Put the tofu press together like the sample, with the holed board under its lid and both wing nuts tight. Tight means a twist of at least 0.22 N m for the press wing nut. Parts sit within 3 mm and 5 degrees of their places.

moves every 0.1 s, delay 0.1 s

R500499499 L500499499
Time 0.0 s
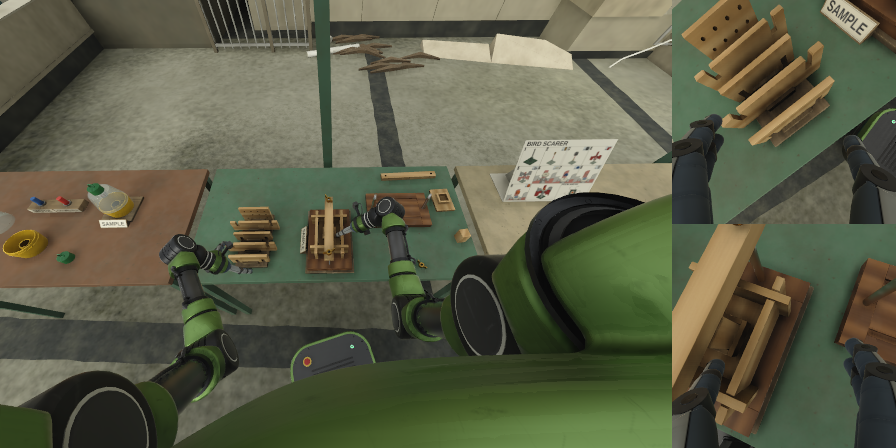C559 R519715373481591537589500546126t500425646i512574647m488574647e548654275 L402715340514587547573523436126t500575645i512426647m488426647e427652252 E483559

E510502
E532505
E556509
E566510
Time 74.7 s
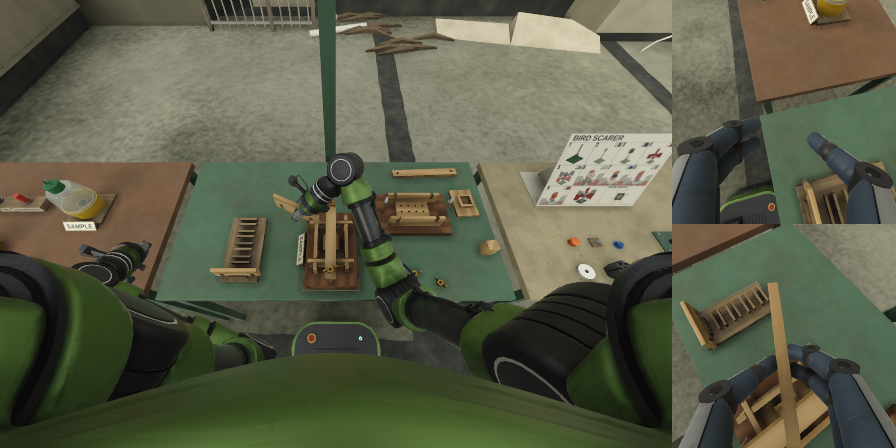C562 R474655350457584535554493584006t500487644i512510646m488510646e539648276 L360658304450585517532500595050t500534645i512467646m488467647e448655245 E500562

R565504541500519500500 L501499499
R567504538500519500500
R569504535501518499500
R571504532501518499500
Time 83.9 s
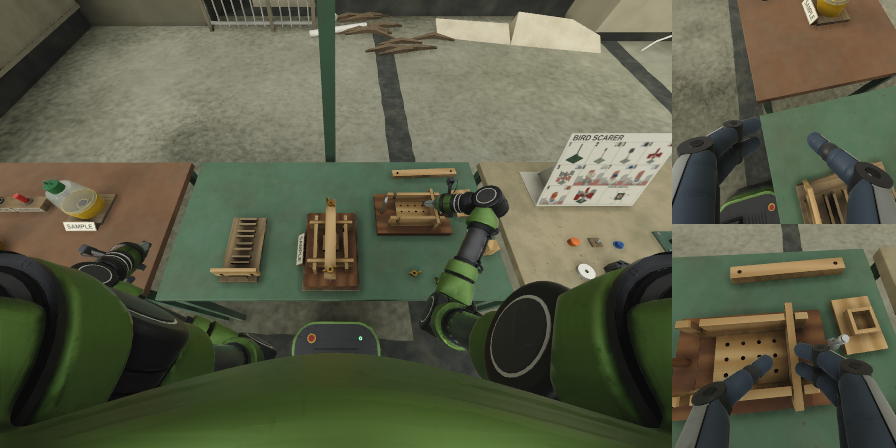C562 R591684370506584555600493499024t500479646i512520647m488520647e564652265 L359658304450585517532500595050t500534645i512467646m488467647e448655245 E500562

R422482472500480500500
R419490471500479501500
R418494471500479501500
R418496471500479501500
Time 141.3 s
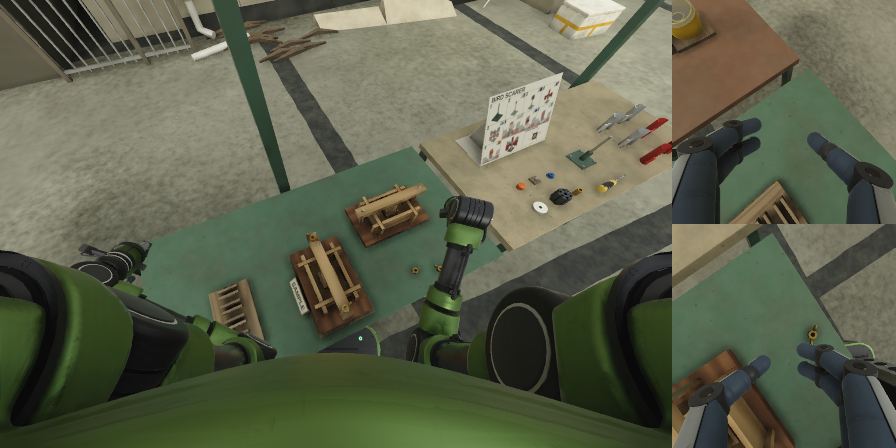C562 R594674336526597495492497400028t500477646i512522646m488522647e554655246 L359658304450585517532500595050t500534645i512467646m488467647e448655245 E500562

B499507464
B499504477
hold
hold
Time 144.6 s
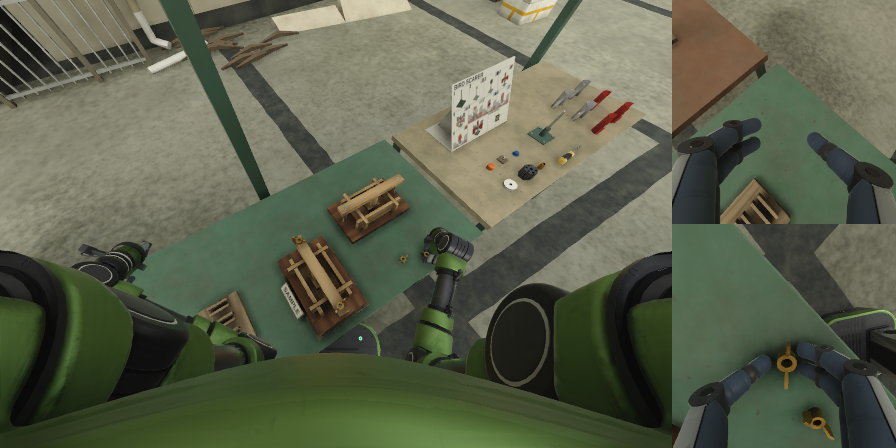C562 R587714332500600500485500401028t500477646i512522646m488522647e549654236 L359658304450585517532500595050t500534645i512467646m488467647e448655245 E500562

Rt500505500i500496500m500495500 L520506543500513500500t500495500m500505500
Rt500505500i500496500m500495500 L528508558500518500500t500495500i500505500m500505500
Rt500505500i500496500m500495500 L535509569500522500500t500495500i500505500m500505500
Rt500505500i500496500m500495500 L540510573500523500500t500495500m500505500
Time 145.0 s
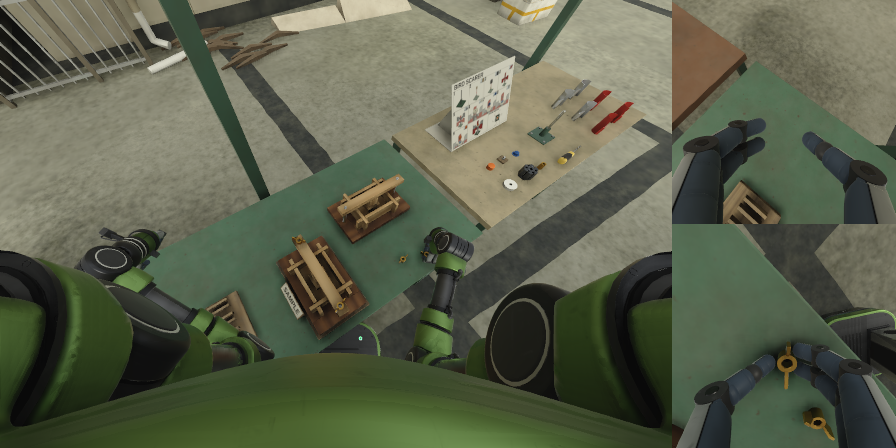C562 R587714332500600500485500401018t500482646i512518646m488517647e549654236 L366660318452585523545500589038t500528645i512473646m488473647e446655245 E500562

Rt500506500i500496500m500494500 L544510574501524500500t500495500i500505500m500505500
R500499499t500501500i500496501m500499500 L548510573501524499500t500495500i500504500m500505500
R499491501t500502499i500501500m500498499 L553509571501524499500t500495500i500504500m500505500
R497480507500499500500t500506498i500497499m500495498 L558508567501523499500t500495500i500504500m500505500
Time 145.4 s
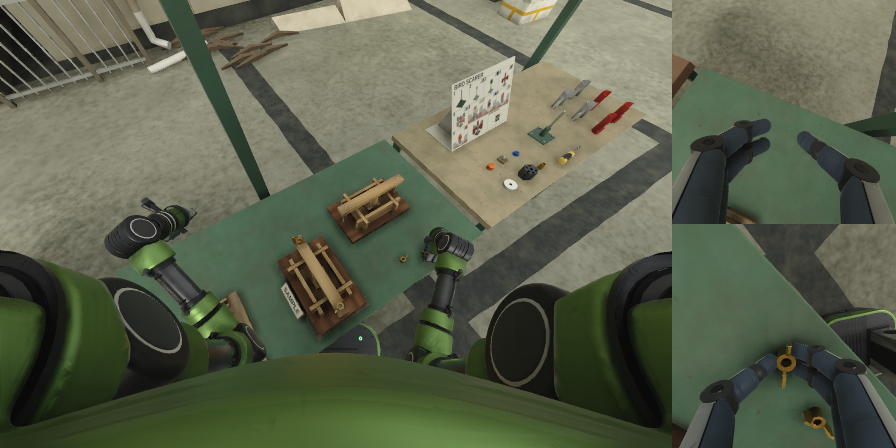C562 R587714332500600500485500401013t500484646i512514647m488515648e549654236 L380663341460585534566501575027t500522645i512478646m488479647e441655249 E500562

R492469521500496500500t500510496i500495497m500492497 L563508562501523500500t500495500i500504500m500505500
R486463535500493500500t500511496i500493497m500491497 L566507558501523500500t500495500i500504500m500505500
R482461548500491500500t500508497i500494498m500492497 L570507553501522499500t500495500i500504500m500505500
R479463555500490500500 L573507550500522499500t500495500i500504500m500505500
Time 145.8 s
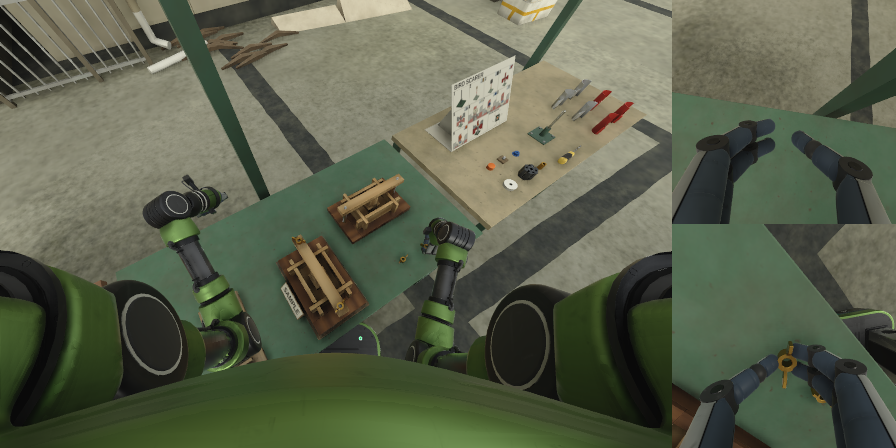C562 R585705339500600500490500401011t500486645i512515646m488514647e551655239 L399666361469585543582501557016t500516645i512482646m488484647e438654256 E500562

R477466558500490500500 L577506545500521499500t500495500i500504500m500505500
R476467559500489501500 L579506541500521499500t500495500i500504500m500505500
R476467559500489501500 L581505535501521499500t500495500i500504500m500505500
R476467560500489501500 L583505531501521499500t500495500i500505500m500505500
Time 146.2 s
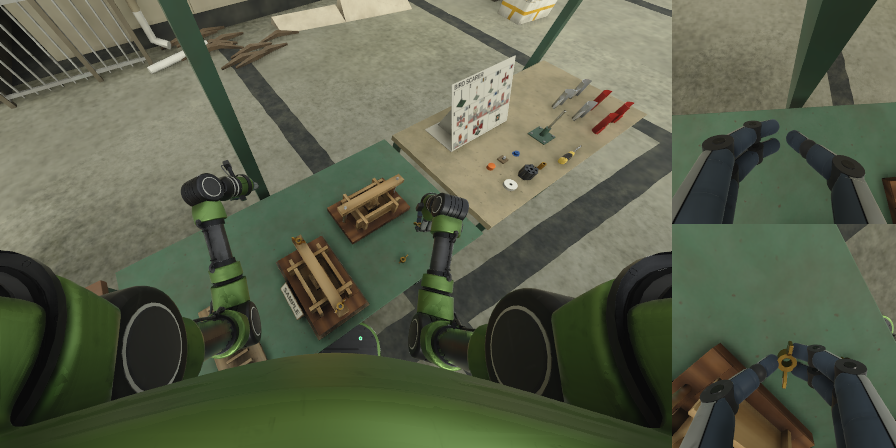C562 R578695357500600500501500400011t500486645i512515646m488514647e556654255 L423668375480585549593501537005t500511645i512487646m488490647e438653263 E500562

R476467560500489500500 L585504526501521500500t500495500i500505500m500505500
R476467560500489500500 L587504521500520500500i500505500m500504500
R476467560501489500500 L588504516500520499500i500505500m500503500
R477468559501489500500 L588504511500519499500i500502500m500501500
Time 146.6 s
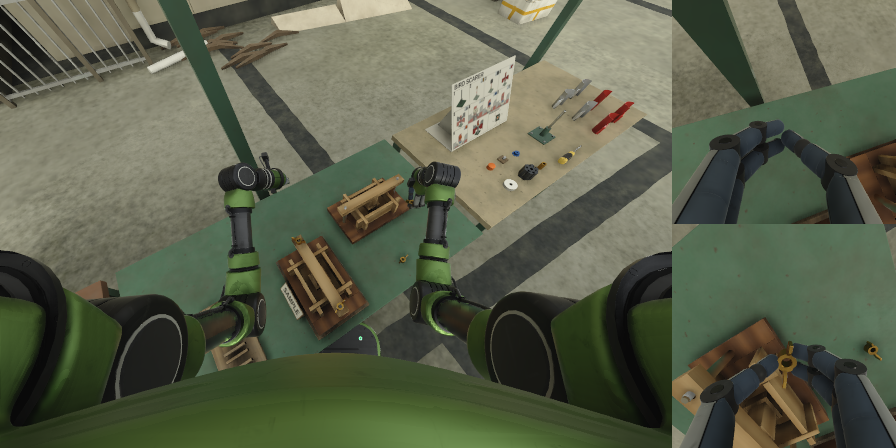C562 R571685376500600499513499401011t500486645i512515646m488514647e558650274 L450670383491585552599501516000t500506646i512492647m488494647e441652269 E500562

R477472559501489500500 L588503506500519499500t500496498i500502499m500504498
R477477556501490500500 L588503500500519499500t500493497i500504498m500506497
R482490544501492501500 L589503496501519499500t500490495i500506497m500509496
R487502529t500509496i500493497m500491497 L589503492501519499500t500496498i500502499m500504498
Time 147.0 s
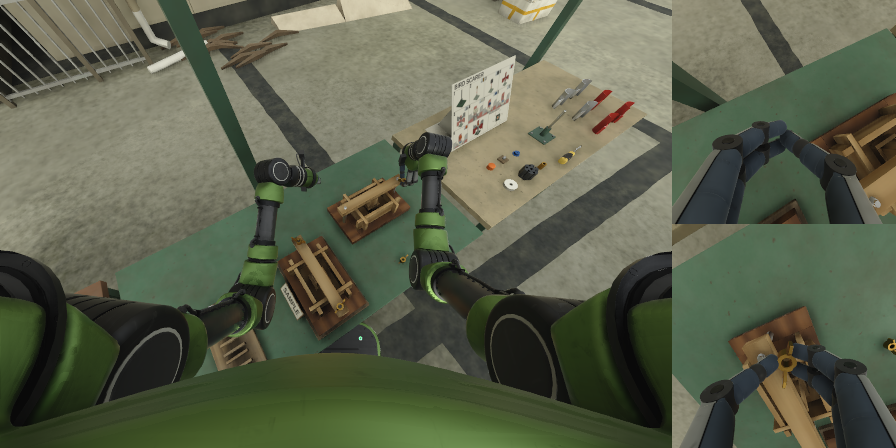C562 R564677394500600499524499403011t500486645i512515646m488514647e559642292 L478671385502585552600501496000t500504645i512494646m488496646e446651274 E500562

R493507514500497500500t500510496i500492497 L588502489501518500500t500499500i500501500m500503500
R497505505t500508497i500493497 L587502486500518500500t500499500
Rt500507498i500494498m500493498 L584505485500517500500m500503499
R500500499501500500500 L578509485500516499500t500499499i500501500m500502499
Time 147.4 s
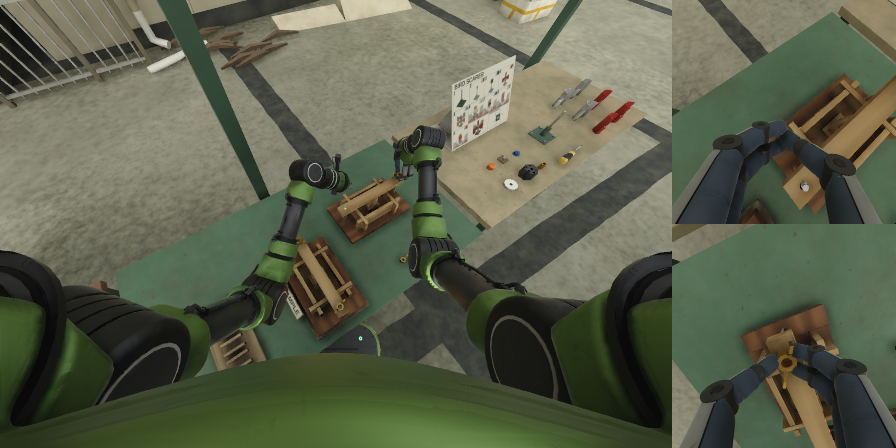C562 R561678400500600499528499404011t500487645i512514646m488514647e558638298 L506672381512585552597501477000t500504645i512494646m488496647e453649278 E500562

Rm500493497 L560515488500513499500i500500499
Rt500507497 L539521491
R499499499 L519521495t500498499i500501500m500502499
L507519496500502499500t500497499i500501500
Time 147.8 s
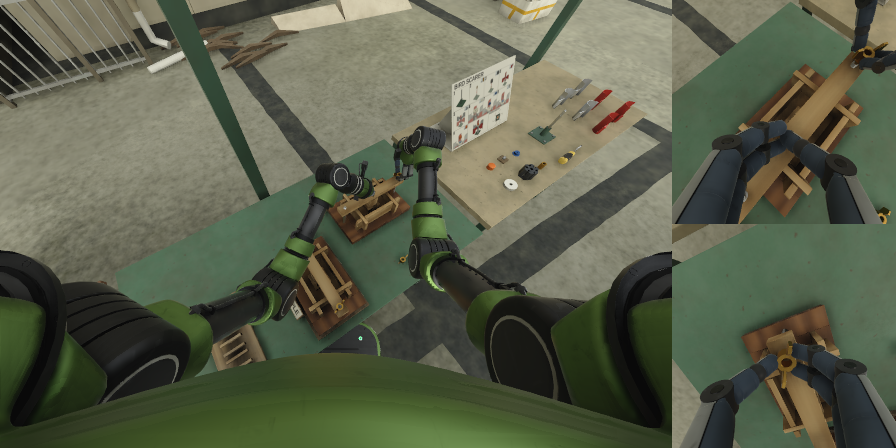C562 R561679400500600500528500404011t500486646i512514646m488514647e558638298 L524677378518585550593501464000t500505645i512494646m488496647e459647281 E500562

L502516498
L500514498
Lm500502499
L499511498
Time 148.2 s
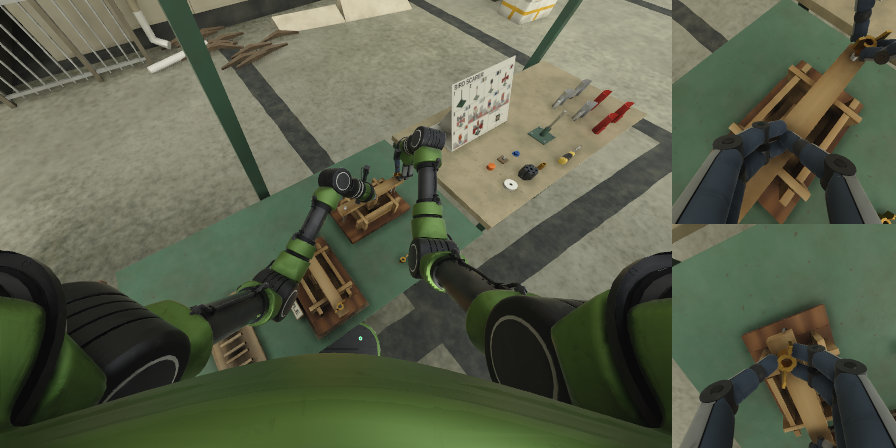C562 R562678400500600500528500404011t500486645i512514646m488514647e558638299 L526681378520584550593500463000t500504645i512494646m488496646e460647281 E500562

Lm500502500
L500510498
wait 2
R500500500499498500500
R499502500499494499500 Lt500498499m500501501
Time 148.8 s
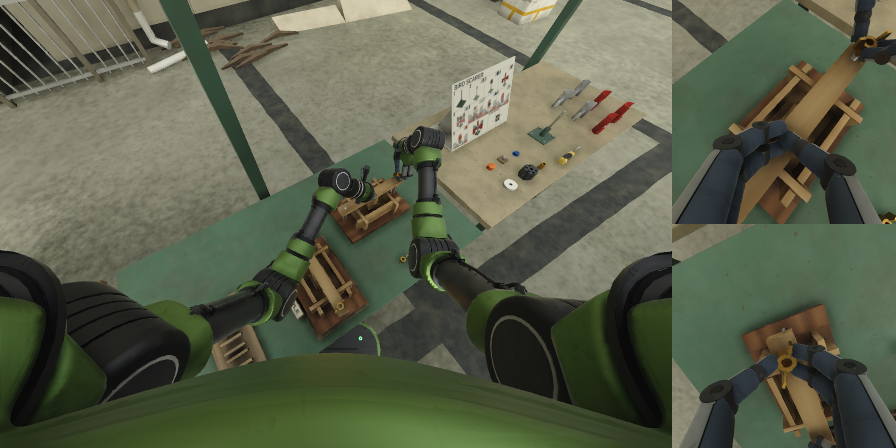C562 R562679401500600500528500404011t500486645i512514646m488514647e558638299 L526681379520584550593500463000t500504645i512494646m488497645e460647281 E500562

R499504500499491498500
R499504500499491498500 Lt500499499
R499505500
R500505500
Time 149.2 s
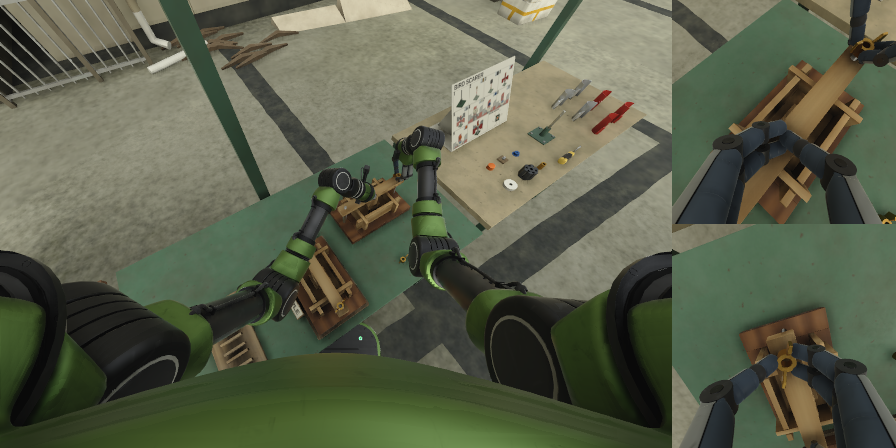C562 R561680401502600499536498407011t500486645i512514646m488514647e558638300 L526681379520584550593500463000t500504645i512494646m488497645e460647281 E500562

R500504500
hold
Lm500500501
Rt500508497i500493497
Rt500509497m500493498
Rt500510496i500492497m500492497
hold
R502501500t500505498i500496499m500496499
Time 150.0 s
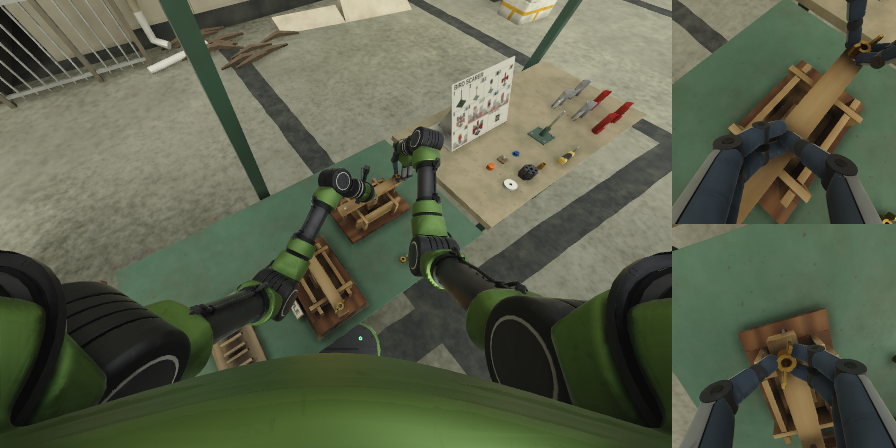C562 R561681401502600499537498407010t500486645i512514646m488513646e558637300 L526681379520584550593500463000t500504644i512494646m488497644e460647281 E500562

R505499500501500502500t500499500i500500501m500500501
R507496499501498502500t500498500i500502500m500502500
R508491499501495502500t500497500i500503500m500503500
R508487495501492501500t500497499i500504499m500504499
R507485490501490501500t500493499i500508500m500508499
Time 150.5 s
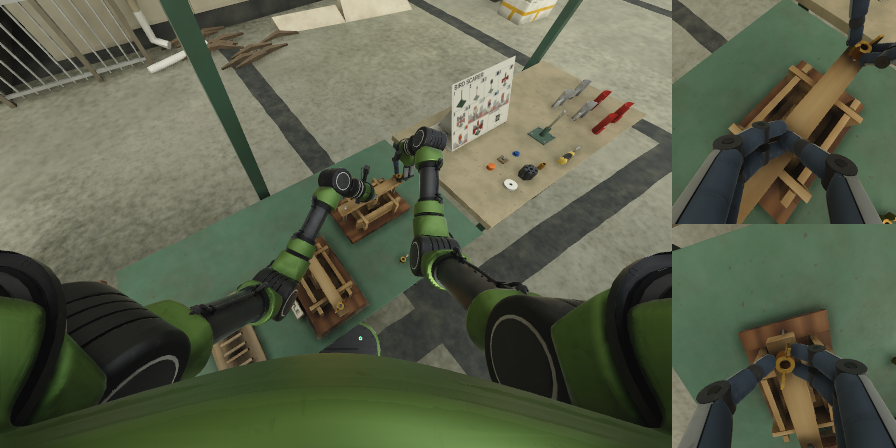C562 R562680401501600499539499408016t500482646i512515646m488516647e560638300 L526681379520584550593500463000t500504644i512494646m488497644e460647281 E500562

R508487482500489501500t500485499i500514500m500514499
R510491475500489500500t500488500i500512500m500512500
R511497471500489500500i500508501
R509501471500490500500
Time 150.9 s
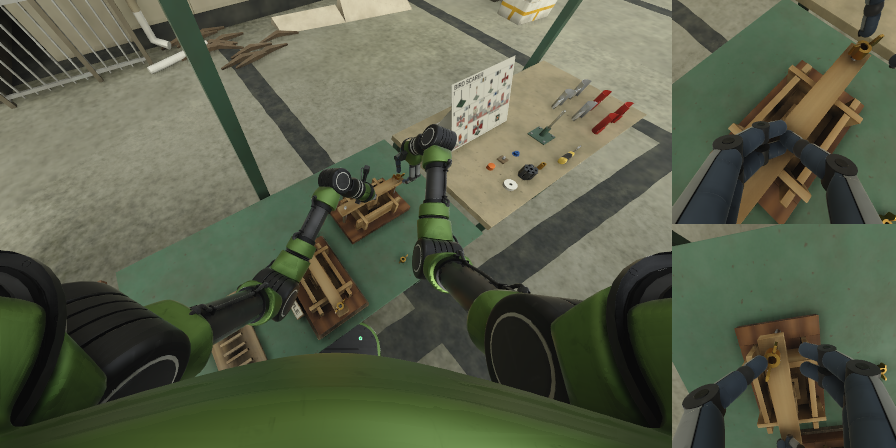C562 R565676396500600500549500413039t500471645i512527646m488527646e561639297 L526681379520584550593500463000t500504644i512494646m488497644e460647281 E500562

R504505477499490500500
R496507486499490500500
R488508497499489500500 Lt500499500
R483505507500489500500
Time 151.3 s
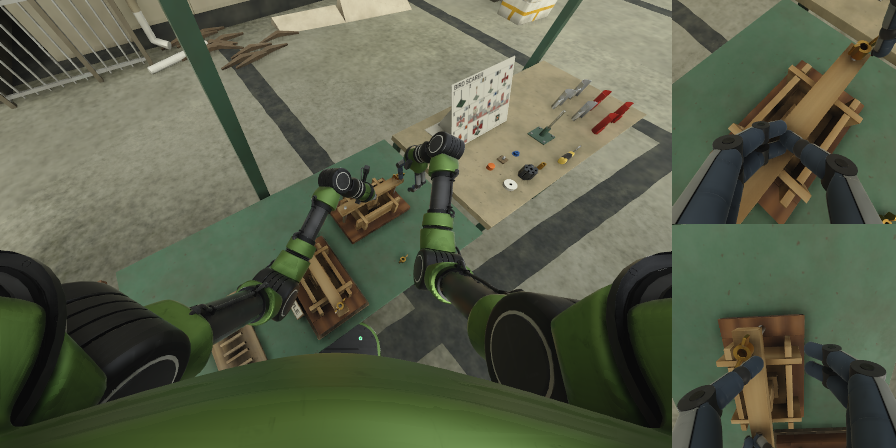C562 R566677389500600500558500419044t500469645i512530647m488530646e562642292 L526681379520584550593500463000t500504644i512494646m488496644e460647281 E500562

R484502517500489500500
R489501525500489500500 Lt500499499
R499500529500489500500
R510500530500489501500t500498501
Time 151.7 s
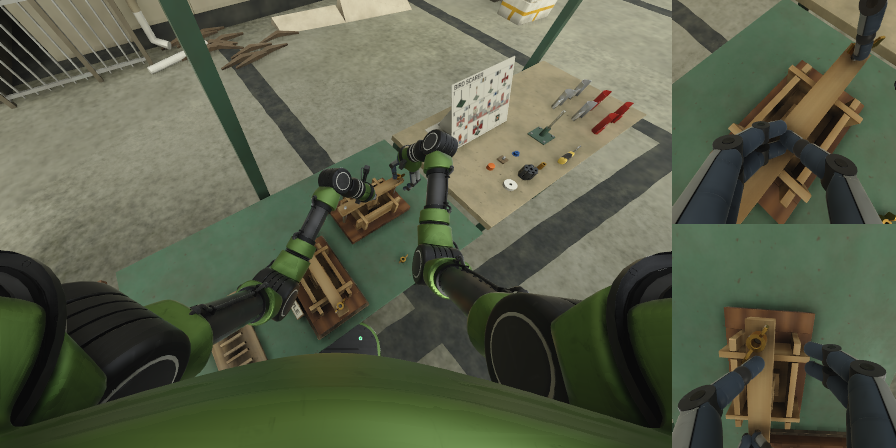C562 R562678392500600500567499426042t500470645i512530647m488530646e561640296 L526681379520584550593500463000t500504645i512494646m488496644e460647281 E500562

R521500525500490501500
R530500515501490500500t500498501
R532500502501490500500
R529500488501490500500
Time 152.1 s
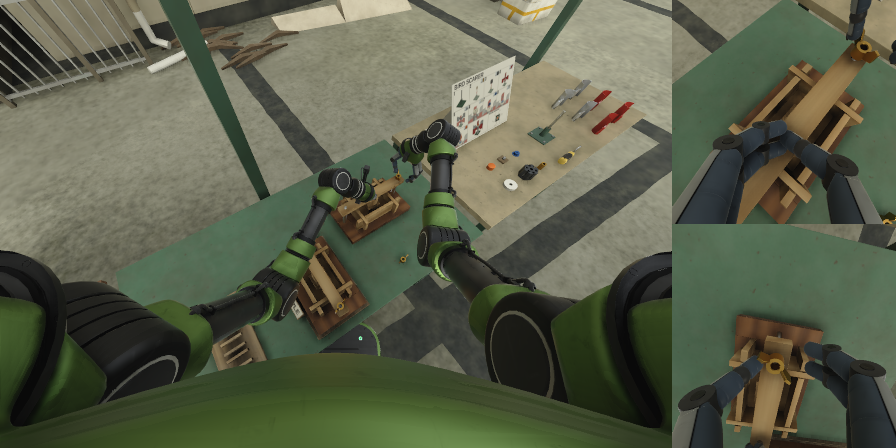C562 R566678400500600499576500435045t500468646i512530647m488530646e565633305 L526681379520584550593500463000t500505644i512494646m488497644e460647281 E500562

R521500478500490500500
R509500472500489500500t500503500
R496500473499489500500
R483500478499489500500t500504499 Lt500499500m500500502
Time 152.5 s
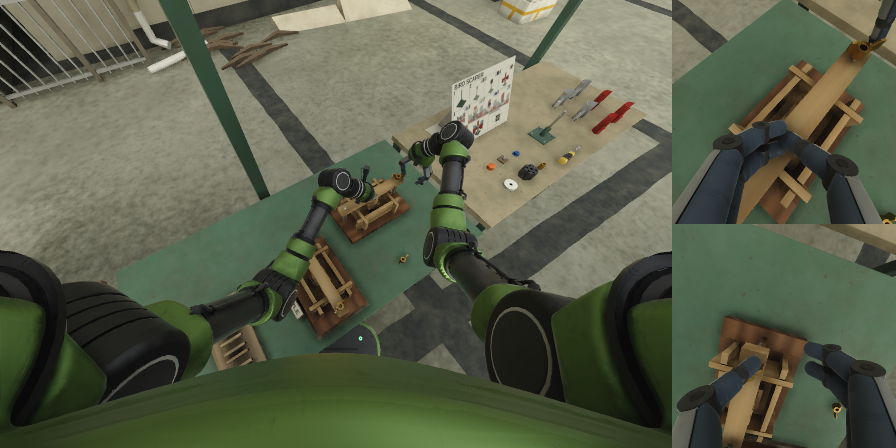C562 R573678396500600500582500443047t500466646i512530647m488530646e567634302 L526681378520584550593500463000t500505644i512494646m488497644e460647281 E500562

R474500488499491500500
R470501500
R473501512500497500500
R480501523
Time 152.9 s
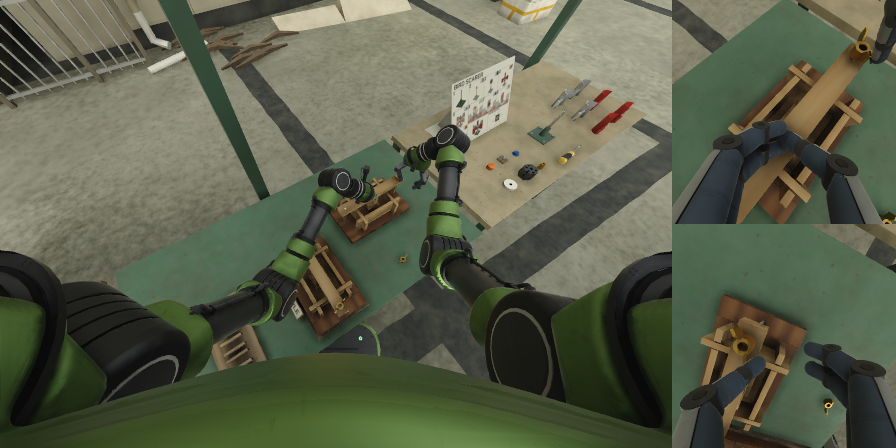C562 R567678391500600500588500452041t500472645i512530647m488530646e565637300 L526681379520584550593500463000t500505644i512494646m488496644e460647281 E500562

R491500528t500497501
R505500530t500496501
R517500524t500496501
R527500515t500497500
